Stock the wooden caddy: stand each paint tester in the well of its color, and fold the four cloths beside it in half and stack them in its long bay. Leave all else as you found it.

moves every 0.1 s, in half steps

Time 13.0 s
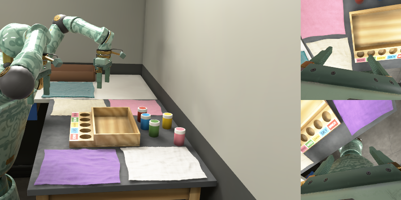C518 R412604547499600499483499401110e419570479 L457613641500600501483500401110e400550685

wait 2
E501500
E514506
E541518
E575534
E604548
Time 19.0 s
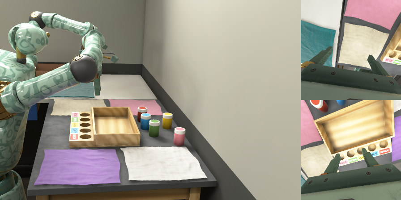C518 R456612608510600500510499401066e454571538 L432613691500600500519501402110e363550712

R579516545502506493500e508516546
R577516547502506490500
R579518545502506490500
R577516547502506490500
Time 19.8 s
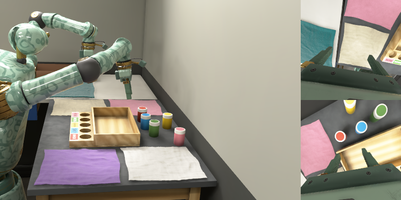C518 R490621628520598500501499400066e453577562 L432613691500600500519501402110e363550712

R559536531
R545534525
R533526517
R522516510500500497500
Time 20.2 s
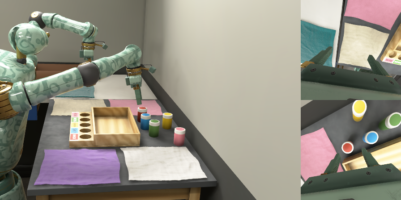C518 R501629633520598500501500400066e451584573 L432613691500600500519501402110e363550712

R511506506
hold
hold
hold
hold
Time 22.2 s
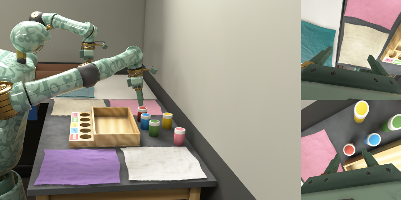C518 R502629634521598500501500400066e450585574 L432613691500600500519500402110e363550712

hold
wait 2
R500506500
R502514500
R504524502
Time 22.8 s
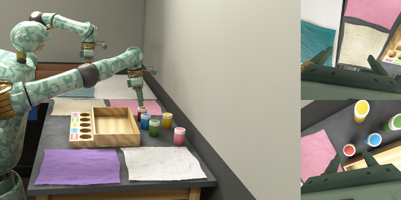C518 R502631634521598500501500400066e451586574 L432613691500600500519500402110e363550712

R506530504
R508534504
R508534504
R506532502
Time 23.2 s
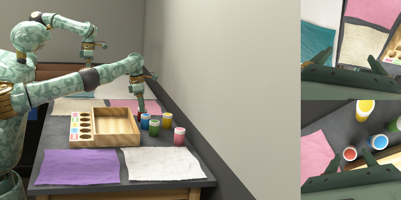C518 R504637635521598500501500400066e451590576 L432613691500600500519500402110e363550712

R504528502
R504522502
R502514502
hold
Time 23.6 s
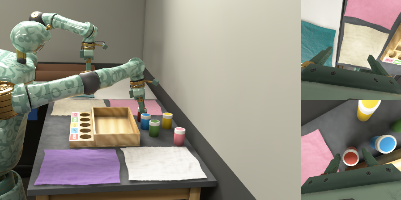C518 R505643636521598500501500400066e451593577 L432613691500600500519500402110e363550712

R500500500
R500498500500500500494
hold
R498498498500500500494
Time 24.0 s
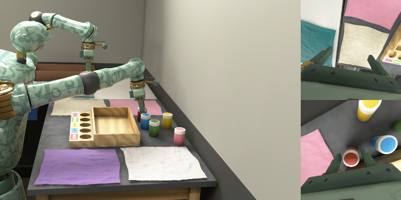C518 R505643636521598500501500400060e451593577 L432613691500600500519500402110e363550712

hold
R500498500500500500494
hold
R498498500500500500494
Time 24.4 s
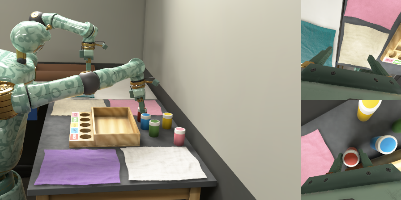C518 R505643636521598500501500400048e451593578 L432613691500600500519500402110e363550712

hold
R498498500500500500494
R500498500
hold
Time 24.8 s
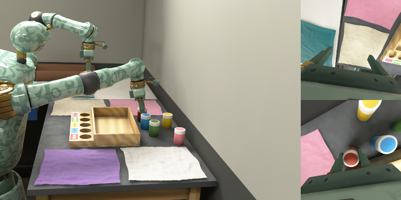C518 R505643636521598500501500400043e451593578 L432613691500600500519500402110e363550712

hold
hold
R498488500
R498474500
R498458498
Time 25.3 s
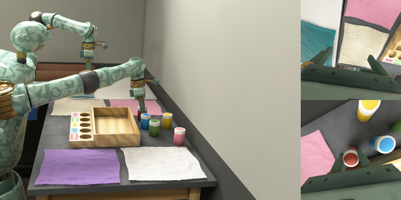C518 R505642636521598500501500400043e450592578 L432613691500600500519500402110e363550712

R498448498
R496434498
R492432494
R481448477
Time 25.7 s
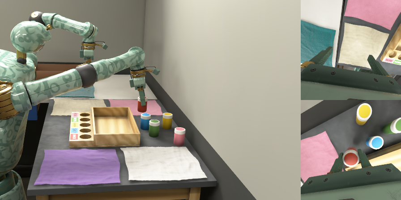C518 R504629635521598500501500400043e447586580 L432613691500600500519500402110e363550712

R470472459e540472406
R461488444502498500500e545478386
R451496434e537484386
R443496429500496502500
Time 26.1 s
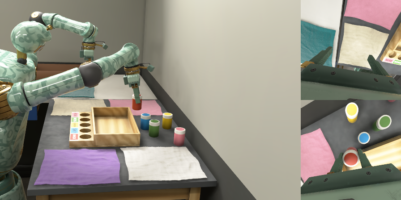C518 R499625627522598501502500400043e455581559 L432613691500600500519500402110e363550712

R441500425
R445500427500498502500
R445500427500498502500
R443500427
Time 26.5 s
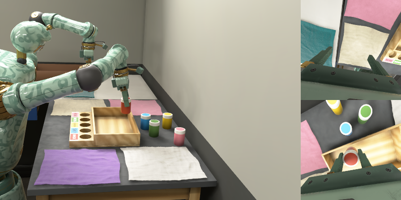C518 R486625610522598501504500400043e458579539 L432613691500600500519500402110e363550712

R443500427500498502500
R443498427500496502500
R443498425
R443498425498498502500
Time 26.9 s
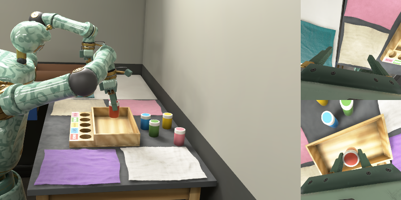C518 R474625594522598502506501400043e456579522 L432613691500600500519500402110e363550712

R443500427500498502500e481510427
R443498427500498502500e479514429
R445500427500498502500e473508431
R445500427498496502500e467504430
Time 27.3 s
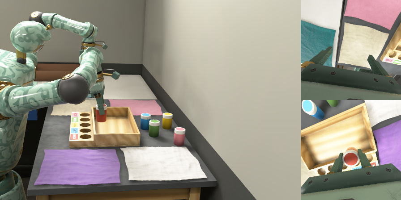C518 R463625579521598502508501400043e451580506 L432613691500600500519500402110e363550712

R443498427e463506426
R447502433500498500500e463512434
R458512446
R474526465
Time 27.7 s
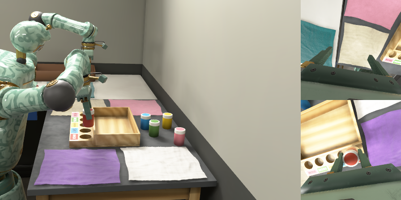C518 R453626566522598503510500400043e444583493 L432613691500600500519500402110e363550712

R487534483
R494534494
R498526498
R498514500
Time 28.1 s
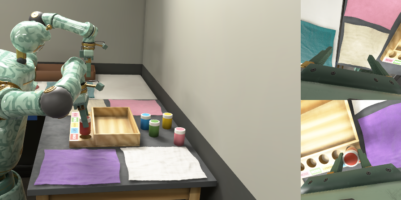C518 R452632563521598502510500400043e443587491 L432613691500600500519500402110e363550712

R498504500
R498500500500498500500
hold
hold
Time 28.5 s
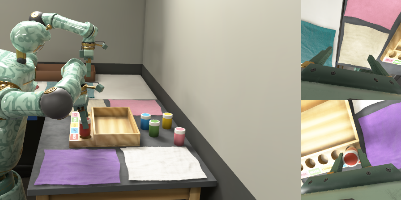C518 R451633563521598502511500401043e443587490 L432613691500600500519500402110e363550712

R500500502
R500504502
R500510502
R500512502
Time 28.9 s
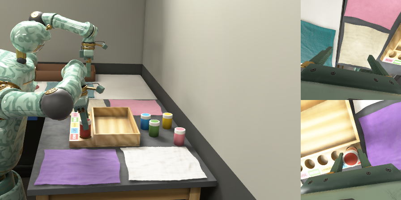C518 R452635564521598502511500401043e443588491 L432613691500600500519500402110e363550712

R500512500
R498514500
R498514500
R500514500
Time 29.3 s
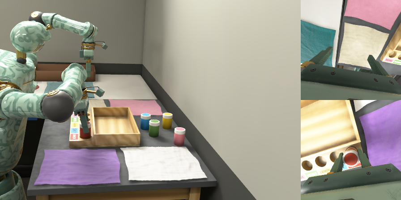C518 R452638564521598502511500401043e444589491 L432613691500600500519500402110e363550712

R500514500
R498512500
R498508500
R498506498
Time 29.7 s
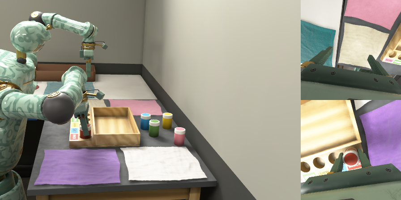C518 R452641564521598502511500401043e444591491 L432613691500600500519500402110e363550712

hold
hold
hold
R500500500500500500510
R500500500500500500509
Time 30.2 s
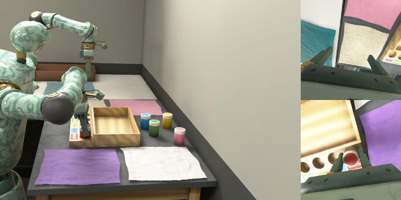C518 R452641564521598502511500401053e444591490 L432613691500600500519500402110e363550712

hold
hold
R498496500
R498490500
R498482500
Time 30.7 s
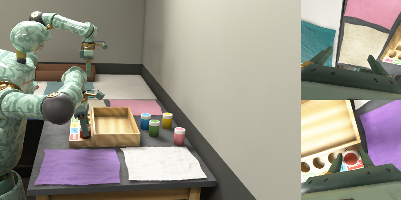C518 R452640564521598502511500401052e444591491 L432613691500600500519500402110e363550712

R498470500
R500458500
R500452500
R498454500
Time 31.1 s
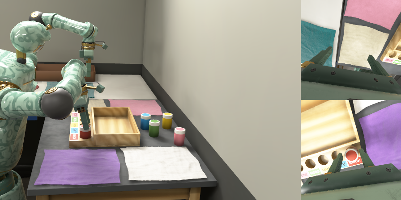C518 R452634564521598502511500401052e443587491 L432613691500600500519500402110e363550712

R498470500
hold
hold
hold
hold
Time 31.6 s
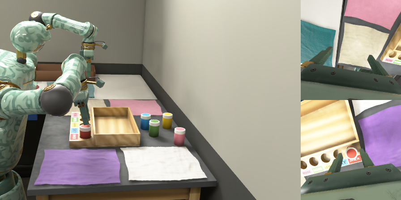C518 R452629564521598502511500401052e443585491 L432613691500600500519500402110e363550712

R506498506500502500514
R513498515
R523500525500502502500
R531500531500504502500
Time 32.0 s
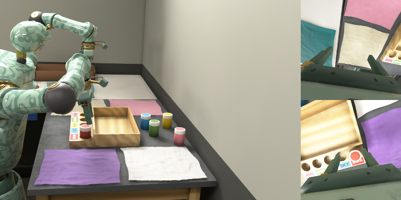C518 R455629568520598502509500400066e445584494 L432613691500600500519501402110e363550712

R538498540500504502500
R544498548500504502500
R550498554500506504500
R555498559500508504500
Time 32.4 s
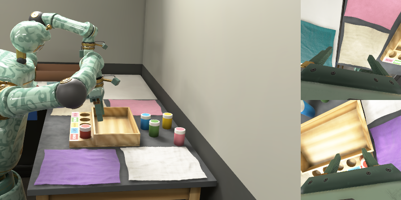C518 R465629578517599501505500400066e451583504 L432613691500600501519501402110e363550712

R559496563500506502500
R559496563502506502500
R557496563502506502500
R557498561500506502500
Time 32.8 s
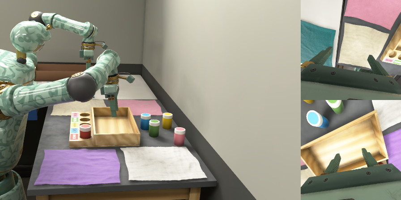C518 R476628590514599500501500400066e456582519 L432613691500600501519501402110e363550712

R557498561500506502500
R557496561502508502500
R557496561502508502500
R559496561500506502500
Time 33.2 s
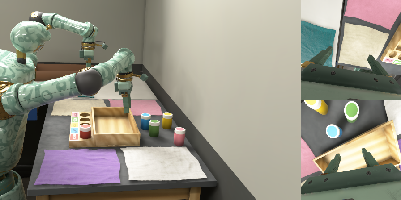C518 R490628604511599499495500400066e458581535 L432613691500600501519501402110e363550712

R564498553500504500500
R568502543502504500500
R569510529
R563520517500500498500
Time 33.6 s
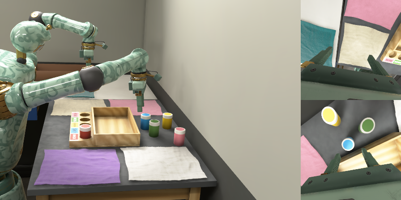C518 R504630613509600499493500400066e457583553 L432613691500600500519501402110e363550712

R544536508
R522550501
R510550498
R506542498
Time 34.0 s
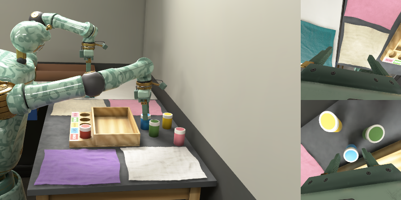C518 R509640613510599499493500400066e458589557 L432613691500600500519501402110e363550712

R502528500
R500518500
R500508500
hold
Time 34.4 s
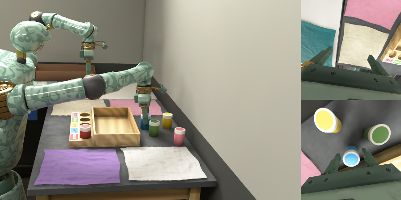C518 R509644613510599499493500400066e459591557 L432613691500600500519500402110e363550712

hold
R500498498500500500494
hold
R498498500500500500494
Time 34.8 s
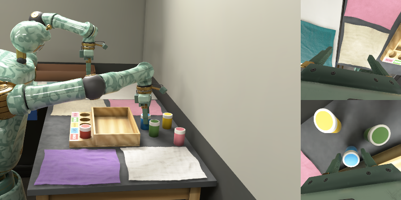C518 R509644613510599499493500400054e459591557 L432613691500600500519500402110e363550712

hold
R498498500500500500494
hold
R500498500500500500494
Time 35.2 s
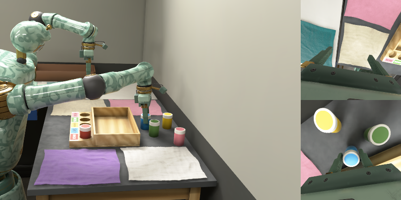C518 R509643613510599499493500400043e459591557 L432613691500600500519500402110e363550712

hold
R498498500500500500494
hold
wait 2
R498488500
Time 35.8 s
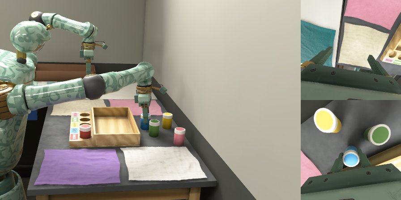C518 R509643613510599499493500400043e459591557 L432613691500600500519500402110e363550712

R498474500
R498460500
R498448498
R496436498
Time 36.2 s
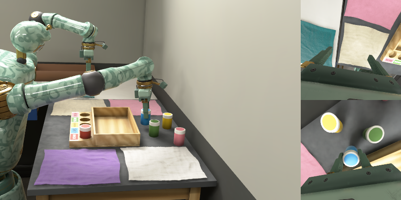C518 R509636613510599499493500400043e458587558 L432613691500600500519500402110e363550712

R490430496
R471448485500498500500e500476464
R449470472500496500500e507480426
R434488461500494500500e510490408
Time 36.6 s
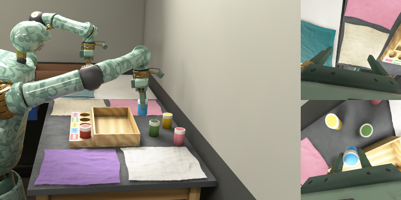C518 R503626610511599499495500400043e457581551 L432613691500600500519500402110e363550712

R424496456500494502500e506494410
R420498456500494502500e502498416
R420500456500494502500e498498424
R420500458500494502500e493496430
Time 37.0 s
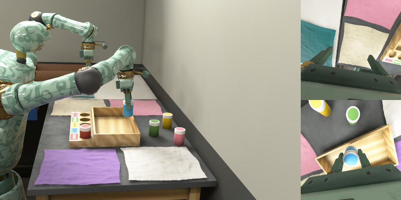C518 R488625601511599500499500400043e458580534 L432613691500600500519500402110e363550712

R420500458500494502500e491498434
R418498456500494502500e491502440
R418500456500494502500
R420498456500494502500
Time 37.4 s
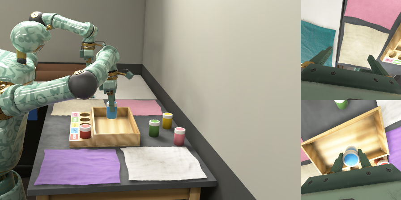C518 R471625592511599501504500400043e456580521 L432613691500600500519500402110e363550712

R420498458500494502500
R420498458500494502500
R422502458500494502500
R434508463500494502500
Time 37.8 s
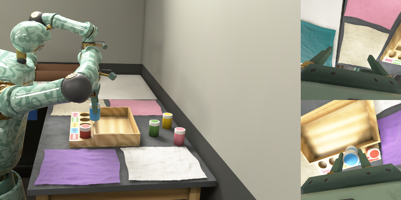C518 R455625583511599501508501400043e453581511 L432613691500600500519500402110e363550712

R447518472
R469528485498498502500
R486534493
R496530498500498500500
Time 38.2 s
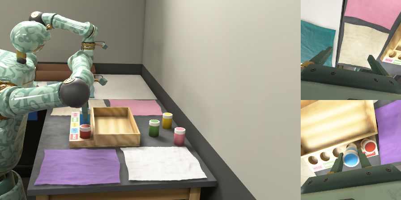C518 R448630579511599501510500400043e453584508 L432613691500600500519500402110e363550712

R498522500
hold
hold
R500498500
hold
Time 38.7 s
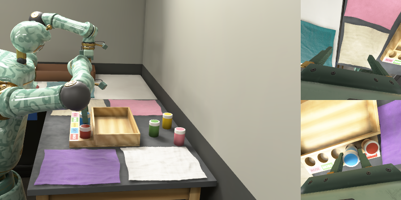C518 R448634579511599501511500401043e453586508 L432613691500600500519500402110e363550712

hold
hold
R500502500
R504506500
R504510500
